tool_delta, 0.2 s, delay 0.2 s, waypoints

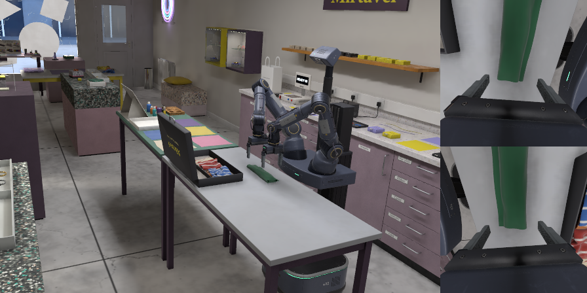R 256 827 2472, 0 100 0, -90 0 -44, 105. L 331 827 2314, 0 100 0, 90 0 44, 105. Base. Camera 1774, 1 30 95, 100 -4 0

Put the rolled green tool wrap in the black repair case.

R504502520500500500492 L507498520500500500492 B500499500
